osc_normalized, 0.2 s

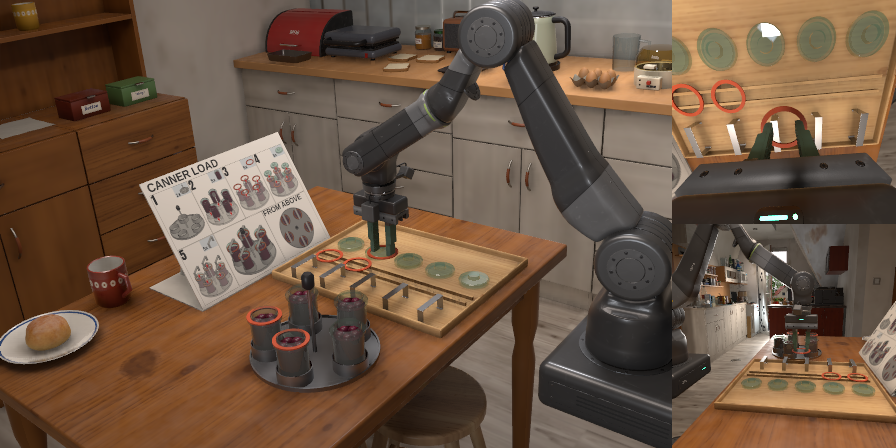R 582 17 861, 0 0 -100, -100 0 0, 31. Base. Camera -292 1112 1536, 62 -68 -40, -76 -65 -8

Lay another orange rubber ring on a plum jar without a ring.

[-0.147, 0.321, 0.067, 0.000, 0.000, 0.000, 0.37, 0.000, 0.000, 0.000]
